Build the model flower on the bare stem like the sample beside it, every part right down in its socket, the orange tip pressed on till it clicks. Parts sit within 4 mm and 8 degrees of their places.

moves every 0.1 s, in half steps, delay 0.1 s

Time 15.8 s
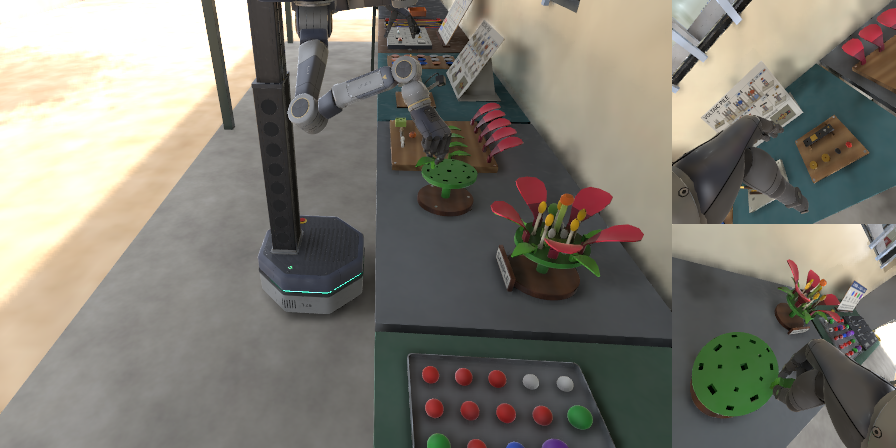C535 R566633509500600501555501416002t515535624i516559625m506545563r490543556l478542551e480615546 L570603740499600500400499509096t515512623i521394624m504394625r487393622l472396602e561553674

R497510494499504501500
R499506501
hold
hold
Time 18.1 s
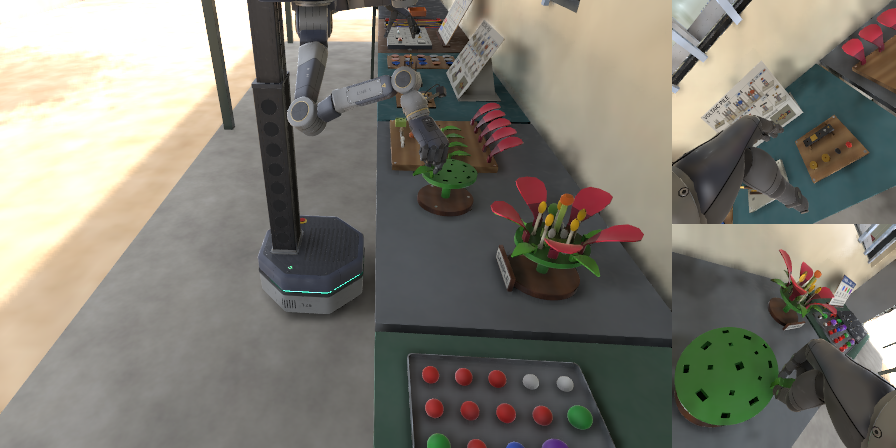C535 R565639508501600496551496414002t515535624i516559625m506545563r490543556l478542551e479618549 L570603740499600500400499509096t515512623i521394624m504394625r487393622l472396602e561553674

hold
hold
hold
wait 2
R497504503
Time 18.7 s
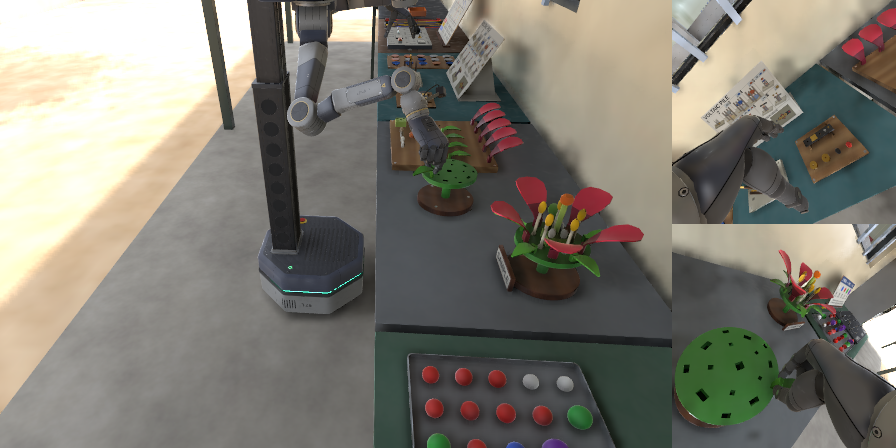C535 R565639508501600496551496414002t515535624i516559625m506545563r490543556l478542551e479618550 L570603740499600500400499509096t515512623i521394624m504394625r487393622l472396602e561553674

R499510501
R499512501499502501500
R497510503
hold
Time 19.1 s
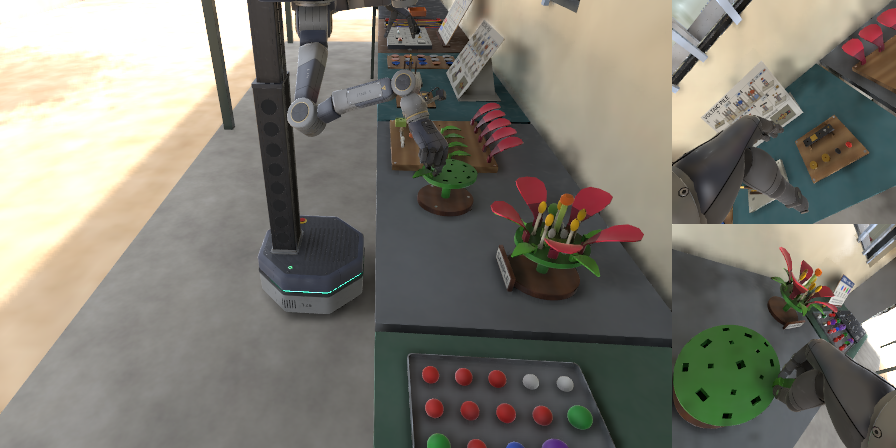C535 R565641508501600496550496413002t515535624i516559625m506545563r490543556l478542551e479619550 L570603740499600500400499509096t515512623i521394624m504394625r487393622l472396602e561553674

R499500501
hold
hold
hold
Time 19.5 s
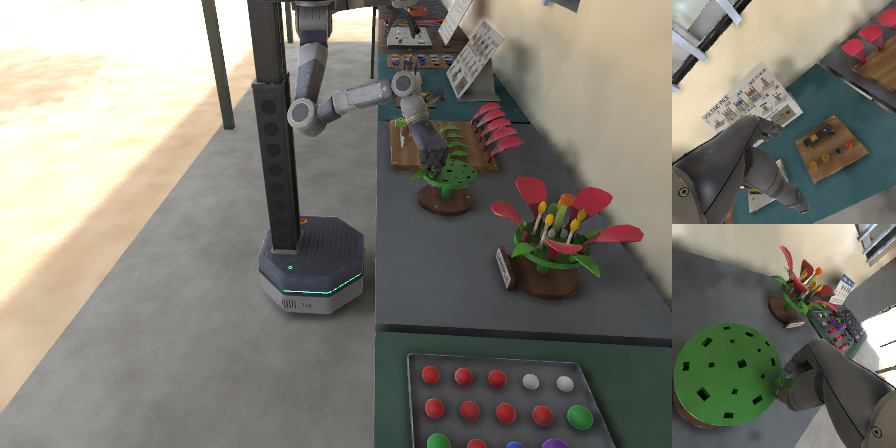C535 R565642508501600496550496413002t515535624i516559625m506545563r490543556l478542551e479619551 L570603740499600500400499509096t515512623i521394624m504394625r487393622l472396602e561553674

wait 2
Rt501506498i500495498
R497496503t500499500i500499500
Rt500498500i500501500
Rt500498500i500503500
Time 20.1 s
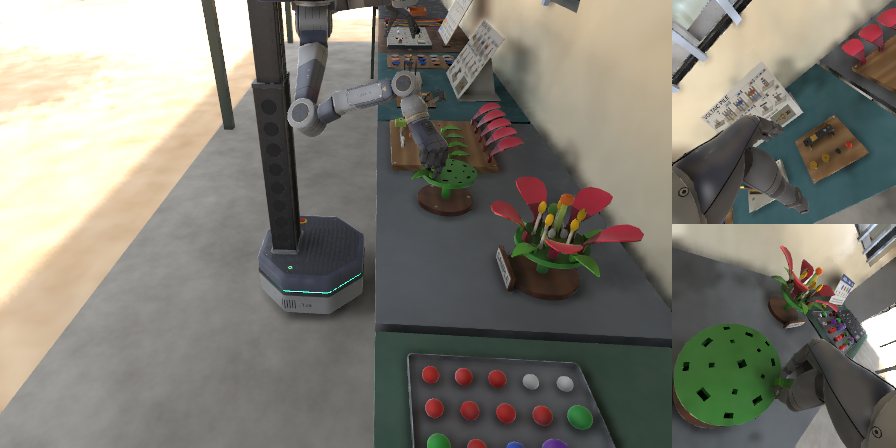C535 R565642508501600496550496413003t515534624i516560625m506545563r490543556l478542551e479619551 L570603740499600500400499509096t515512623i521394624m504394625r487393622l472396602e561553674

R499490501t500497500i500504500
R499482501t500493500i500506500m500500502r500499502l500499501
R499472504t500494500m500497504r500496503l501497503
R500468508500502500500i499502500m500498507r500499505l501498505
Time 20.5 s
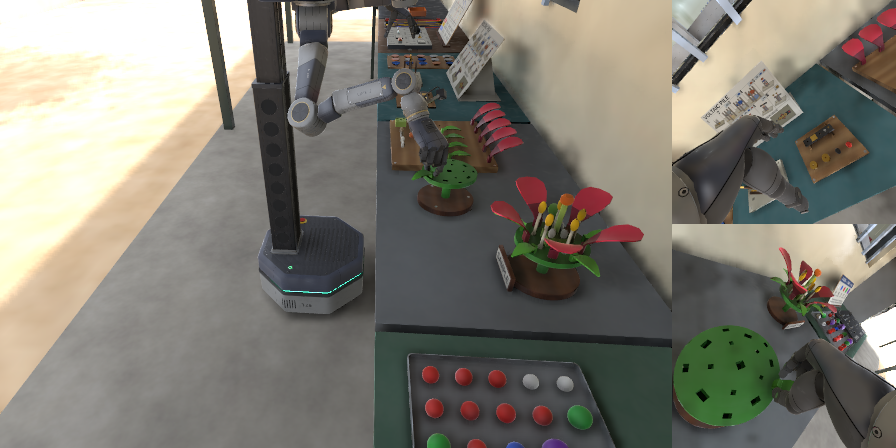C535 R565640508500600496550496413010t515530625i516564625m506545563r490543556l478541551e480618550 L570603740499600500400499509096t515512623i521394624m504394625r487393622l472396602e561553674

R509476525500506500500i499501500m500499507r500499504l500499503
R520488549500512500500m500501506r500501505l500500502e528494493
R534496575501520501500r500499505l500500502
R543498595500526503500m500500502
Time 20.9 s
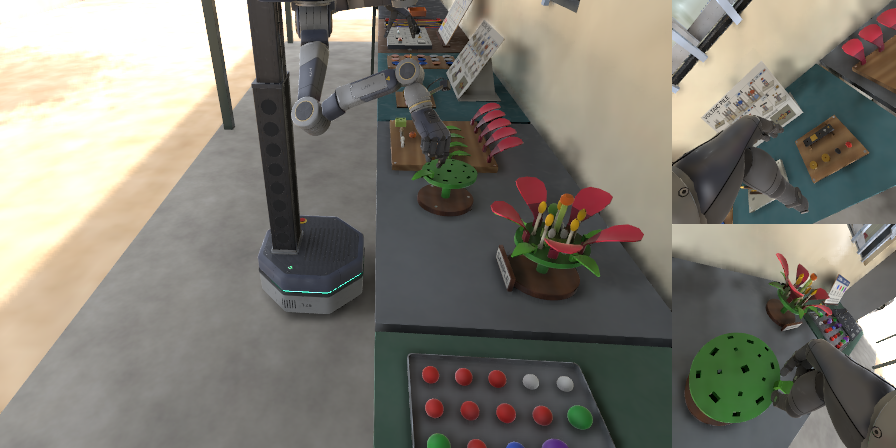C535 R567635514500600496546496411014t515527624i515567625m507543571r490541562l478539556e483617548 L570603740500600500400500509096t515512623i521394624m504394625r487393622l472396602e561553674

R548500607502528504500m500500502r500500502l501500502
R549498609502528504500r500500501e592492512
R548500607501528501500l500500502e595486518
R546506606501528501500e595490531
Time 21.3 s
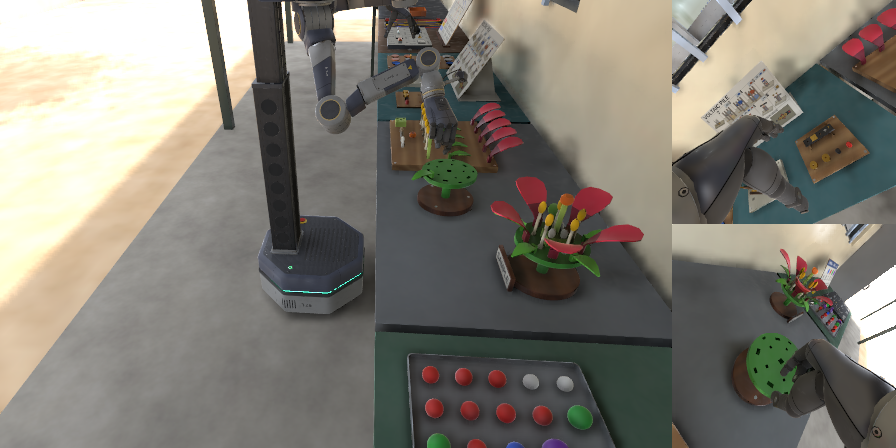C535 R578635535497600497527498404014t515526624i515568625m507543574r490540566l479539558e501617550 L570603740499600500400499509096t515512623i521394624m504394625r487393622l472396602e561553674

R543522597501526501500e586476520
R540536589501522501500e576442492
R537550584503522503500e575436496
R536568582503524503500e572472534
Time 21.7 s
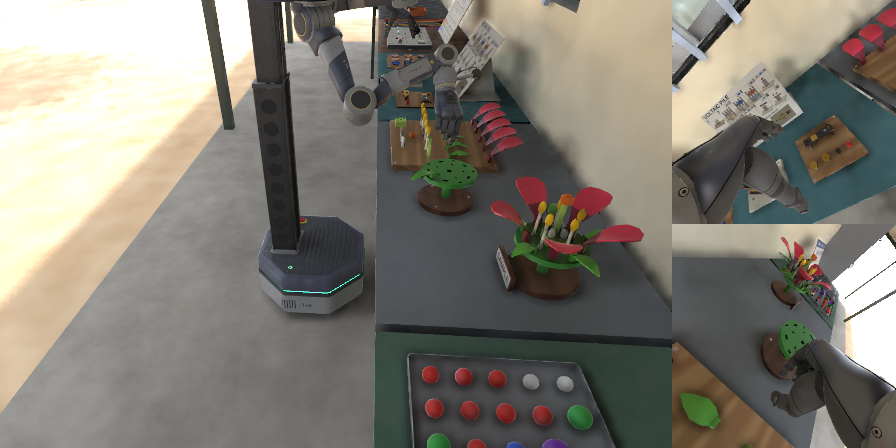C535 R587640557495600498508498400014t515526624i515568625m507543574r490540566l478539559e519610553 L570603740499600500400499509096t515512623i521394624m504394625r487393622l472396602e561553674

R532578574503522500500e555508559
R522574553501514499500e532520551
R510556528501506499500
R502532510
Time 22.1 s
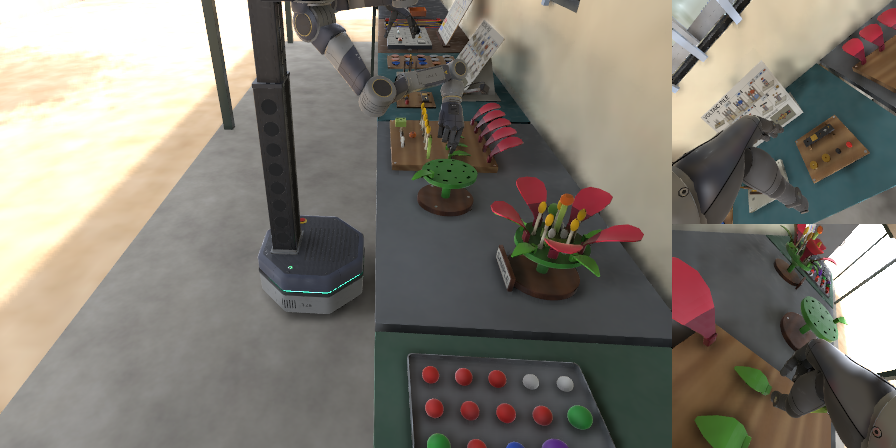C535 R595658573494600500492499400014t515526624i515568625m507543574r490540566l478539559e531609564 L570603740499600500400499509096t515512623i521394624m504394625r487393622l472396602e561553674

R499514499
R499504499500500500500
hold
R499498501
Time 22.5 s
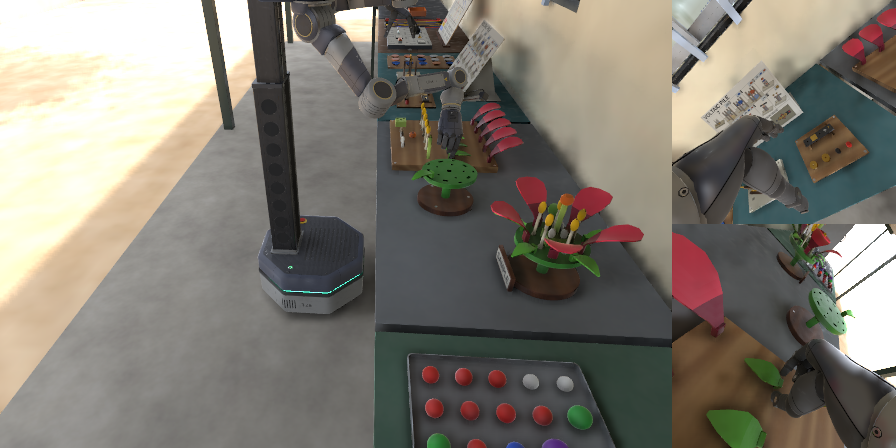C535 R595661573494600500492500400014t515526624i515568625m507543574r490540566l478539559e531610564 L570603740500600500400500509096t515512623i521394624m504394625r487393622l472396602e561553674

hold
hold
hold
R497498497
hold
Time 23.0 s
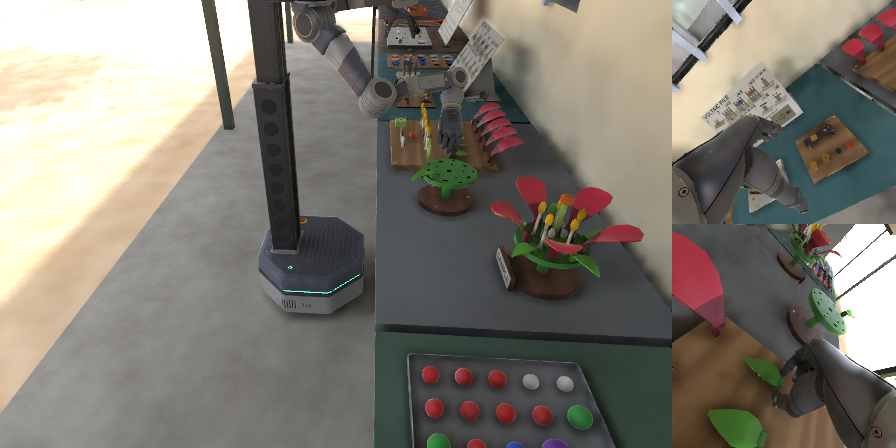C535 R595661573494600500492499400014t515526624i515568625m507543574r490540566l478539559e531610564 L570603740499600500400499509096t515512623i521394624m504394625r487393622l472396602e561553674

hold
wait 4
R499500501t500505500i500496500
R499502501
Rt500505500i500495500
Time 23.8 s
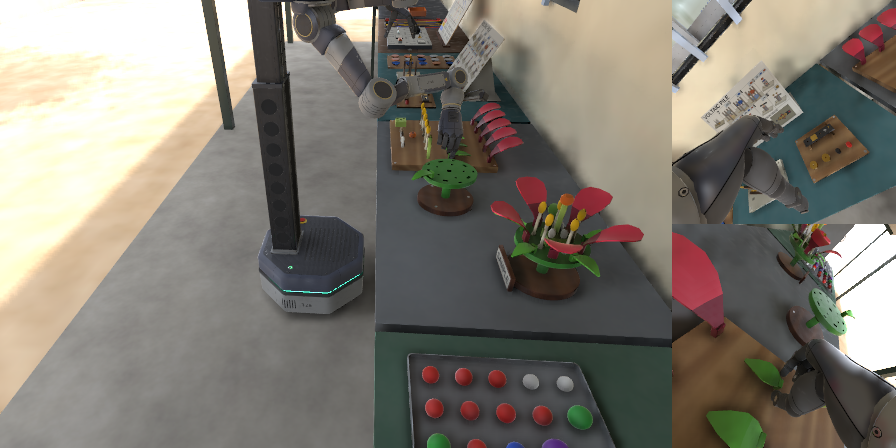C535 R595661573494600500492499400011t515529624i515566625m507543574r490540566l478539559e531610564 L570603740499600500400499509096t515512623i521394624m504394625r487393622l472396602e561553674

Rt500505500i500495500
Rt500504500i501495500
Rt500505500i501495500
Rt500501500i500499500
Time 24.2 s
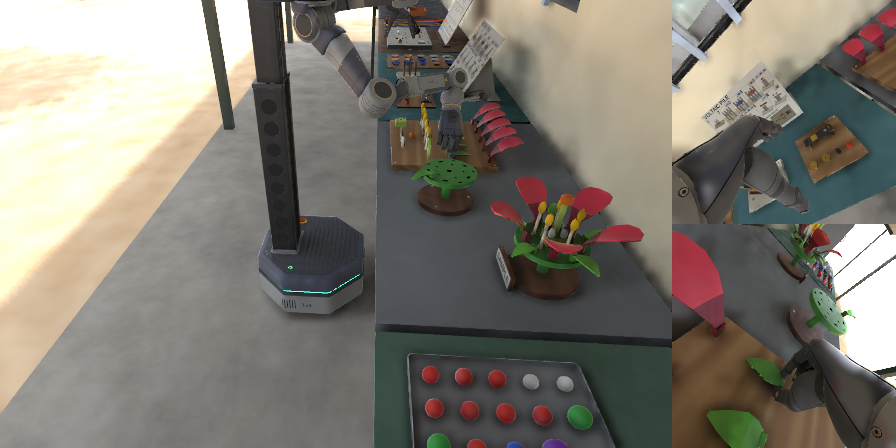C535 R595661573494600500492499400004t515534625i516561626m507543574r490540566l478539559e531610564 L570603740499600500400499509096t515512623i521394624m504394625r487393622l472396602e561553674

Rt500505498i500495498m500500499r500500499
R497500500t501509497i501491497m500500497r500500497l501500498
R497498500t501512496i502489496
R497490500m500500497r500500497l501501497
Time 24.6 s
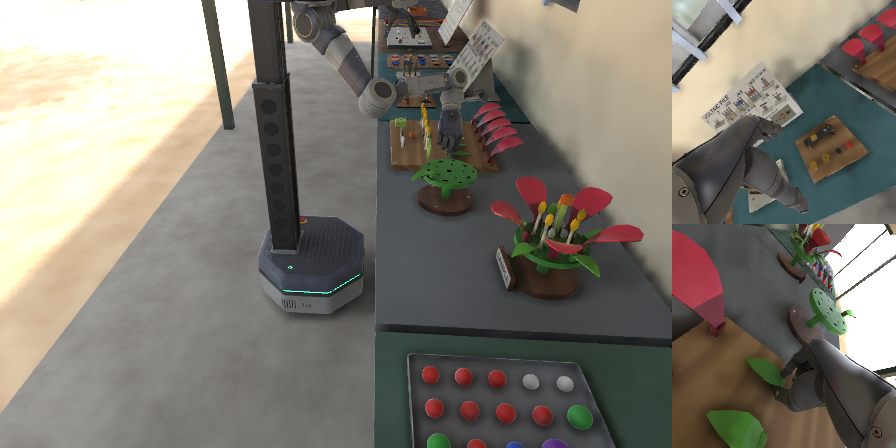C535 R595661573494600500492499400002t515535624i516559625m507544572r490540564l479539558e531610564 L570603740499600500400499509096t515512623i521394624m504394625r487393622l472396602e561553674

R497476500m500500497r500500497
R497452500m500500497l500500498
R498428496m500500497r500500497l500500498e515466481
R499414477501500499500e520428453
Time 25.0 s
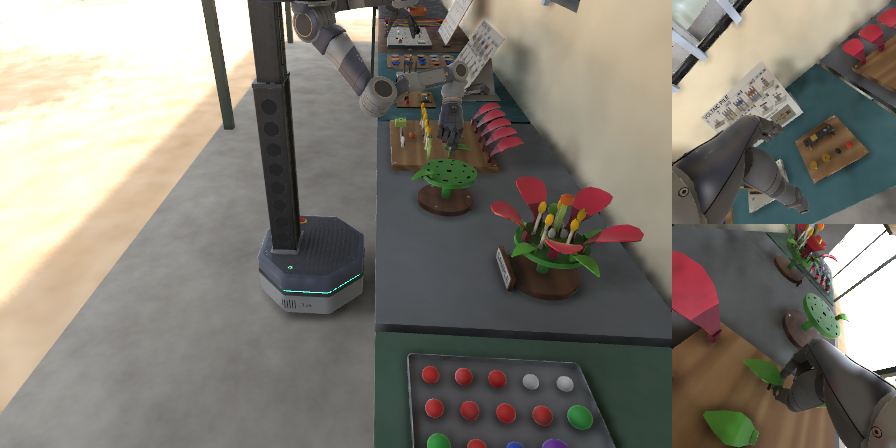C535 R595654573494600500492500400002t515535624i516559625m507544569r491540561l479540555e531609563 L570603740499600500400499509096t515512623i521394624m504394625r487393622l472396602e561553674

R498410452m500500497r500500497l500501498e512406434
R497414421500500497500e489422435
R498426400m500500497r499501498l500501498e474446446
R499450387500500497500e464464453
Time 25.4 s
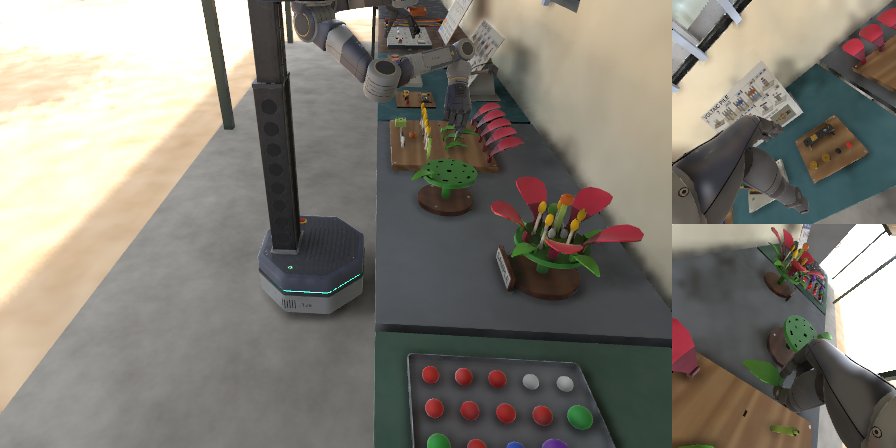C535 R595635560496600500492500400002t515535624i516559625m507544566r491540558l479541553e532593551 L570603740499600500400499509096t515512623i521394624m504394625r487393622l472396602e561553674

R499474381501500496500e462476459
R499490381500500494500m500501498r500501499l500501499e461486466
R499498384e465486473
R499504392498500496500e472488480
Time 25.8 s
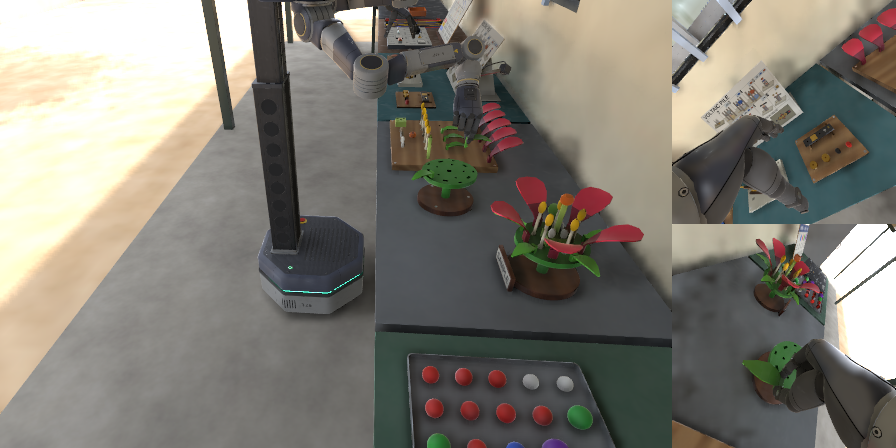C535 R595630534499600501492501400002t515535624i516559625m507544563r490541557l478542552e523587541 L570603740499600500400499509096t515512623i521394624m504394625r487393622l472396602e561553674

R499510407r500502499e481494488
R499520436498500496500
R499526466
R498524490
